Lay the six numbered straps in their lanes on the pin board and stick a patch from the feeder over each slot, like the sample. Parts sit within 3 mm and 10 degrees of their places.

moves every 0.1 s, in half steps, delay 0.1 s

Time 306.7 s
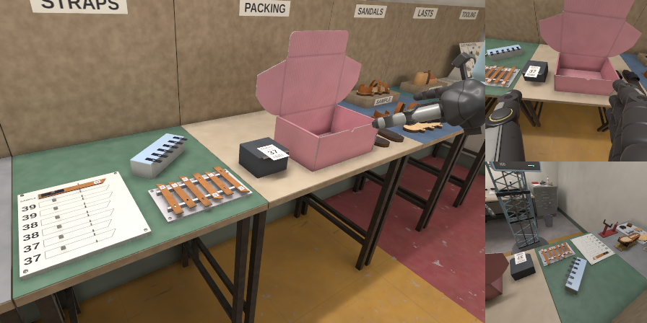C528 R603557426450548573581496558152t500408676i530590678m500590678r470590678e664417409

hold
Ri500503499r500503499
Ri500513494r500513494
Ri500520490r500520490
Ri500528482r500528482
Ri500522485r500522485
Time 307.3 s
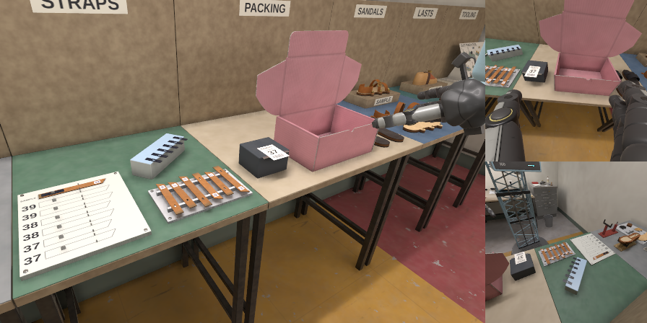C528 R603557426450548573581496558152t500408676i530605672m500590678r470605672e664417409

Ri500515489r500515489
Ri500508494r500508494
hold
hold
B505500500
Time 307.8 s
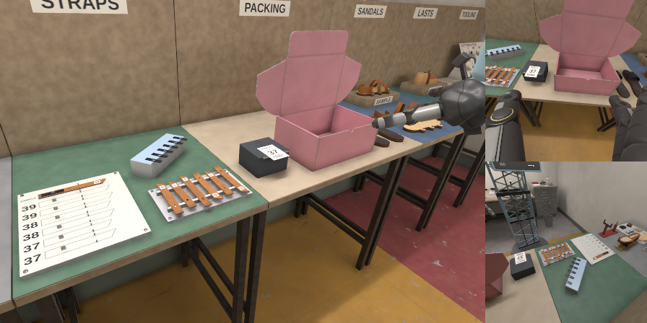C528 R603557426450548573581496558152t500407676i530624658m500590678r470624658e664417409

B518500500
B534500500
B546500500
B551500500
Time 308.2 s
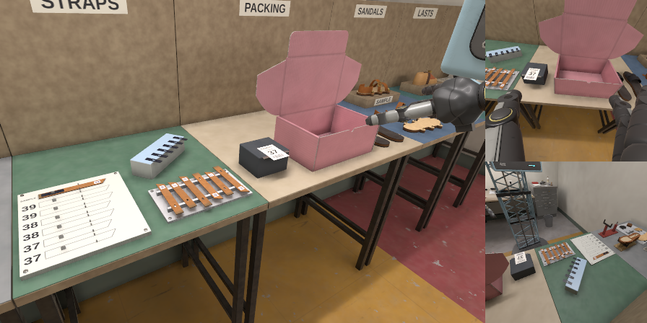C528 R597557433450547573581496558152t500407676i530623658m500590678r470623658e656417418

B549500500
B540500500
B525500500
hold
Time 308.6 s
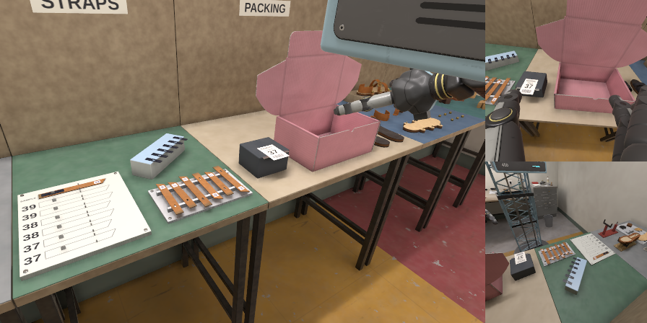C528 R584558446450548572581496558152t500407676i530623658m500590678r470623658e646417429

hold
hold
hold
hold
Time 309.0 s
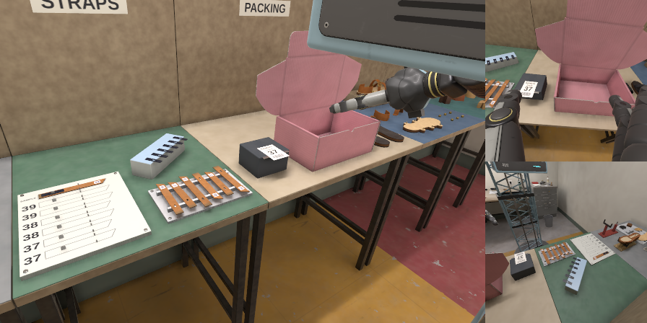C528 R583557448450548573581496558152t500407676i530623658m500590678r470623658e644417430

hold
R478502503494500496500t500501500m500499500
R451506510488502491500t500504500m500496500
R419512514483502485500t500508500m500492500
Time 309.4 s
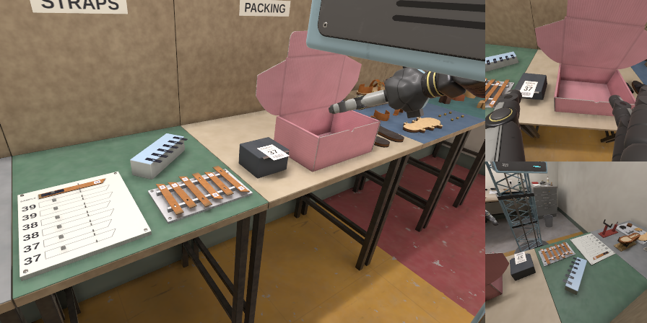C528 R582558448451549572581496558152t500408676i530623658m500590678r470623658e642416431

R403516513479502483500t500510500m500490500
R393516509479502485500t500511500m500490500
R392516505481502485500t500509499m500490499
R392516501485502485500t500507499m500490499
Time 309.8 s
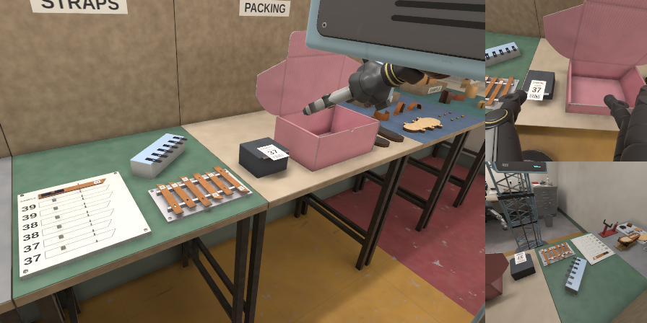C528 R563561450457563565581496558138t500418676i530623658m500579679r470623658e620411440

R390516499485502487500t500506499m500489499
R392518497485502487500t500506500m500489500
R394520495485500487500t500507500m500489500e360482505
R394520489487500487500t500508500m500489500
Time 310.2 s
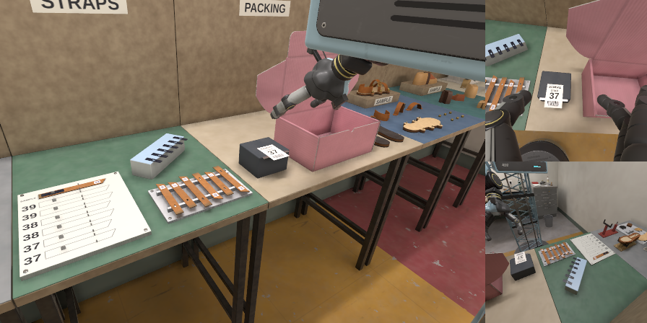C528 R537566450465575556582495557114t500427676i530623658m500564678r470623658e584407446

R393520485487502489500t500509500m500489500
R395520481485502489500t500509500m500488500
R397522479485502487500t500509500m500488497
R397522475487502487500t500509500m500488492
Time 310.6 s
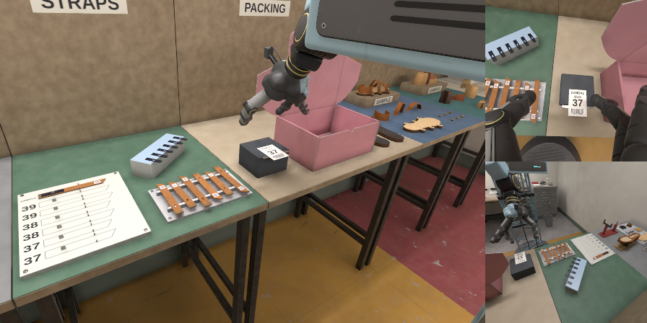C528 R514570446472583548582495557092t500436676i530623658m500551678r470623658e557405444

R397524469487502487500t500509500m500488487
R402526465485502487500t500509500m500489486
R404528461483502487500t500509500m500490490
R406530455483500487500t500510496m500490494
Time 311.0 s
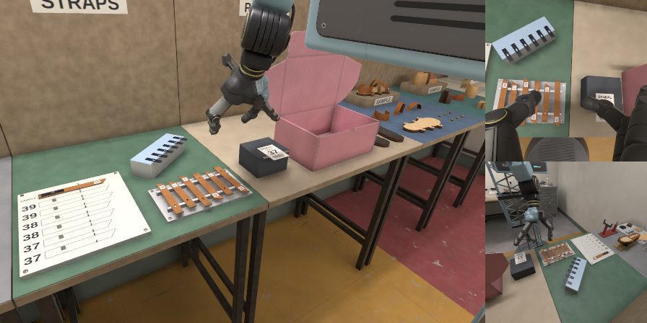C528 R495575439479589541582493556069t500444676i530623658m500537665r470623658e538405438

R410532452485500485500t500511491m500490498e394510449
R420534450485502485500t500511486m500490499e408518455
R426536448483502485500t500511485m500495500e408520450
R438538451483502485500t500510489m500495500
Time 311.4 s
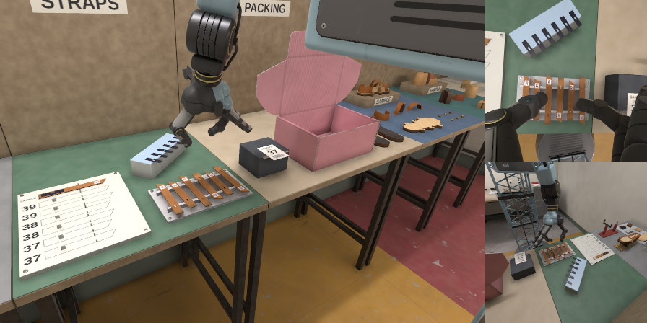C528 R476582429489595530582492557044t500458669i530623658m500525660r470623658e515407428

R448538451483502485500t500509494
R454540454485502487500t500507498e445536471
R462550458483504485500t500506500e487566523
R472562461481504483500t500505501e508588550
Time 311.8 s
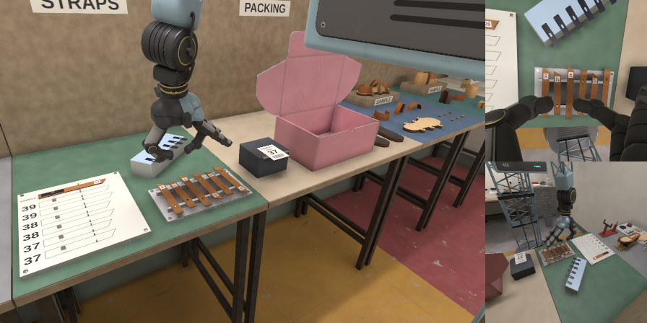C528 R464591418498598518582491557029t500469657i530623658m500520660r470623658e498413417

R479562469483502487500t500506501e506586542
R487554477488500491500e499566524
R496536490t500501500
R500516498498500500500t500501499i500500499m500496499r500500499
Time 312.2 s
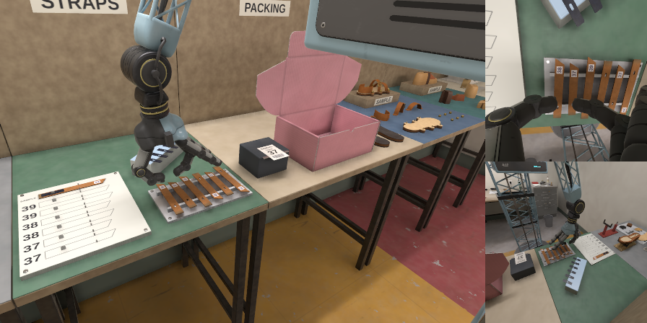C528 R459603411509599507582489556022t500475658i530623658m500520660r470623658e499430425

Rt500501500i500501499m500500501r500501499
Rt500501500m500499500
Rt500502500m500502500
R498508498t500502500i500504496m500501500r500504496
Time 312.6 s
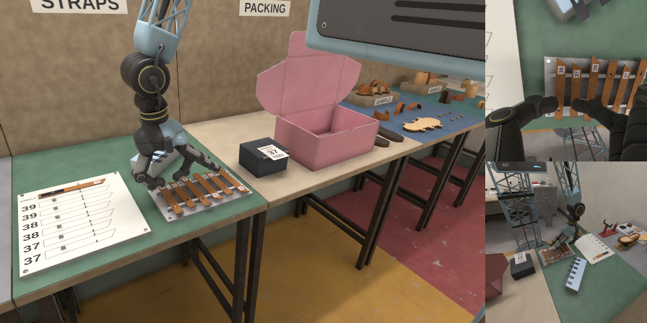C528 R459605410509599506582489556020t500476658i530621660m500519660r470621660e498432426

R496522494500502500500
R494534492500504500500
R492540492i500504496r500504496
R492536496500502500500
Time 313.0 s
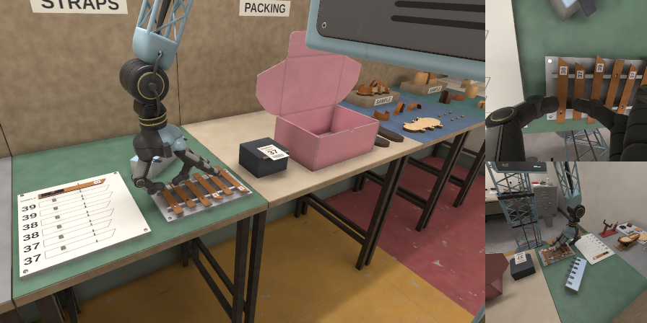C528 R458611409509599506583489555019t500477658i530621660m500520660r470621660e496438425

R498530496
R500518500
hold
hold
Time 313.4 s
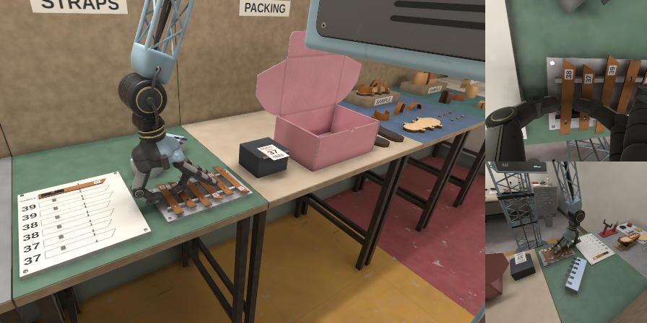C528 R457616409509599506583489554019t500477658i530621660m500520660r470621660e495442425

hold
Rt500503500i500503497m500497500r500503497
Rt500505500m500495500
hold
Rt500500499m500499500
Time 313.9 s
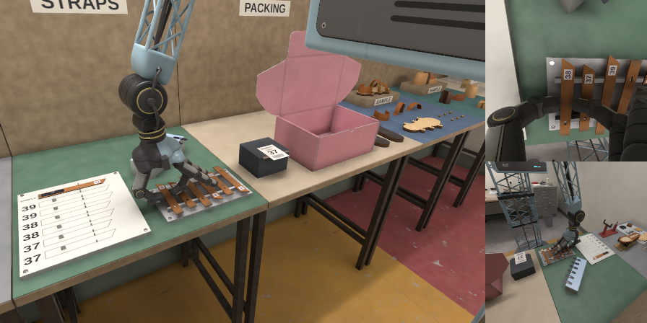C528 R457616409509599506583489554014t500480658i530621661m500517660r470621661e494442425

Rt500501499i500502498m500497498r500502498
Ri500499500r500499500
Ri500498501r500498501
Ri500499501r500499501
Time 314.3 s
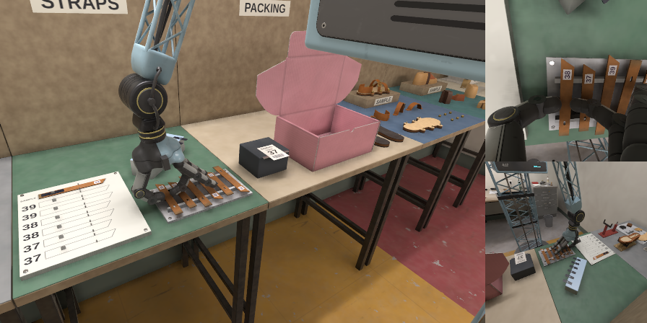C528 R457616409509599506583489554013t500480657i530616664m500516660r470616664e494442425

hold
Ri500503498m500497499r500503498
hold
R498488498500502504500
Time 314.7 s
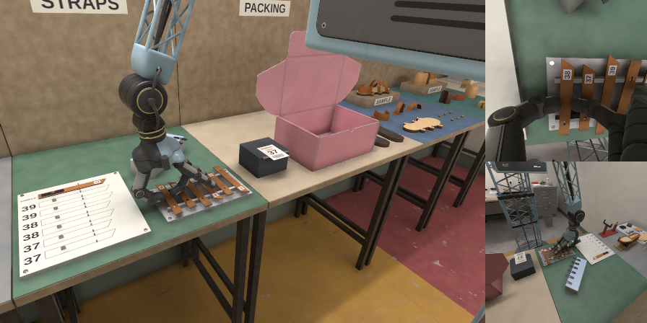C528 R457616409509599506583489554013t500480657i530617664m500516660r470617664e494442425

R496468498502508508500
R494458498505514514500t500502500
R490462496505518518500e491452478
R488470491505520520500e514468503
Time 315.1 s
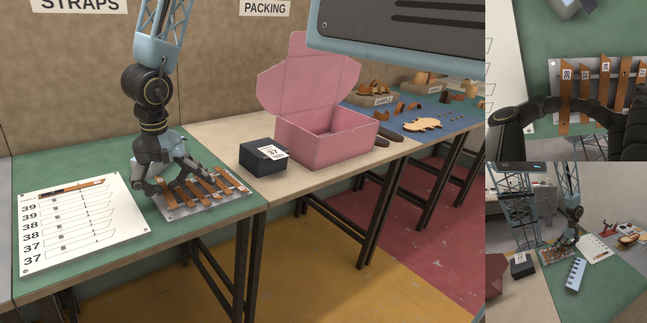C528 R456609408500600508588496546012t500481658i530617664m500516660r470617664e494432421

R488474491505520520500t500502499i500499500r500499500e540492534
R485474489505524522500e556508551
R477472485503528528500
R469472480503530530500i500495503r500495503
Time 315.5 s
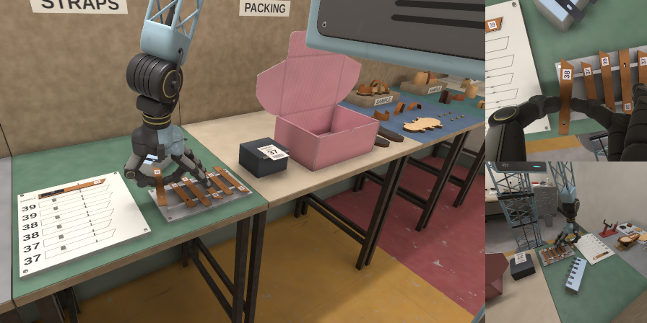C528 R453604406489599511594507533012t500481658i530616664m500516660r470616664e501432427

R459472476498536534500
R448472467494544536500
R436476463490550534500
R426486458485552527500
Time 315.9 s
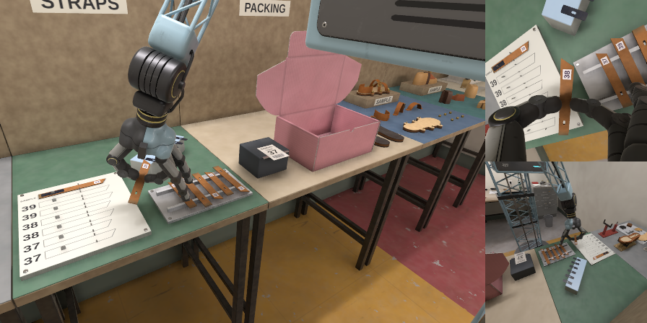C528 R441597399469594516595532499012t500481658i530611667m500516660r470611667e516444441

R422498458479552517500
R424506458476552507500
R428516460472550497500e469554484
R436524467473548487500e455548476
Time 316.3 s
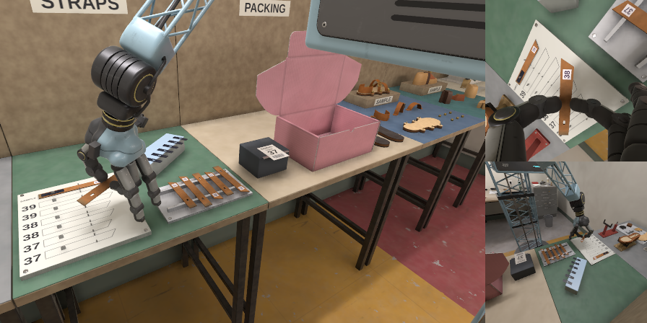C528 R427597391468594513586535463012t500481658i530611667m500516660r470611667e515454441

R445528473473544477500e450544468
R453532478475542473500
R463538482477540469500
R473540489480540467500
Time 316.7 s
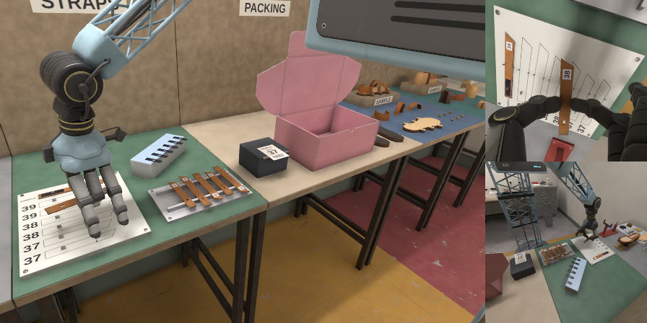C528 R415605386491600500570507428012t500481658i530611667m500516660r470611667e502468433

R482538491483530471500
R490536494489520481500
R496524498496510492500
R500512500
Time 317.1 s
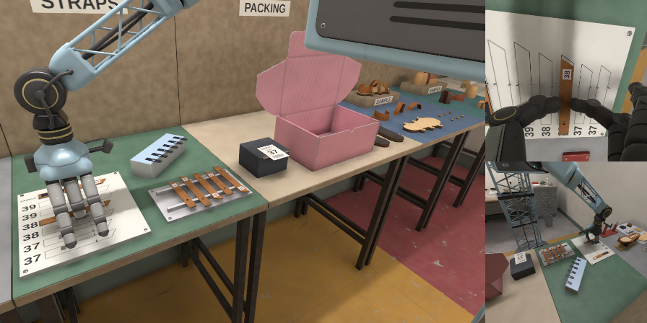C528 R412612384505599491557490418012t500481658i530611667m500516660r470611667e498477428

hold
R502498500500500500500
hold
hold
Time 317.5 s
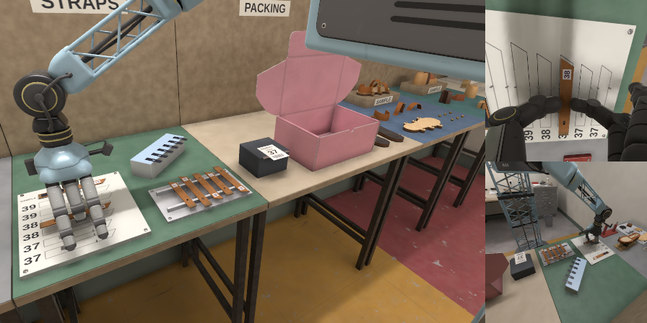C528 R412612384506599491556490418012t500481658i530611667m500516660r470611667e497479427

R500504500
R502510500
R504512500
R502508500
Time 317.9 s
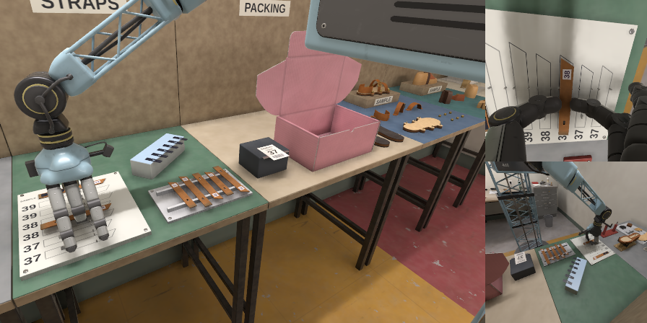C528 R413614384506599491556490418012t500481658i530611667m500516660r470611667e497479427

R500506500
R500506500
R502508500
R502508500
